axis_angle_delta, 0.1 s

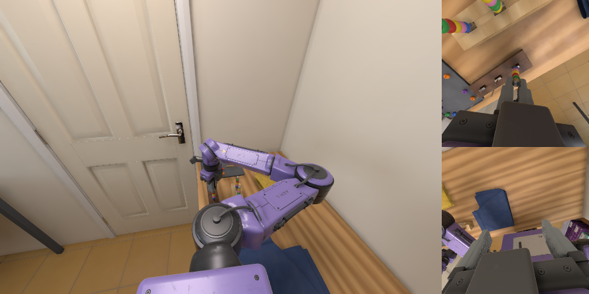R 355 46 496, 0 0 -100, 0 -100 0, 94. L 70 553 112, 0 0 -100, -66 -75 0, 12. Base. Head 84 33. Camera 59 88 634, 9 83 -55, 99 -10 0

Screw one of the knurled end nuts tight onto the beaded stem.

right position: 0.0 0.1 0.0; rotation: -0.82 -0.34 0.47 0.1
left position: 0.0 0.0 -0.1; rotation: 0.00 0.00 -1.00 3.5; gripper: 0.7
base: 0.0 0.0 0.0
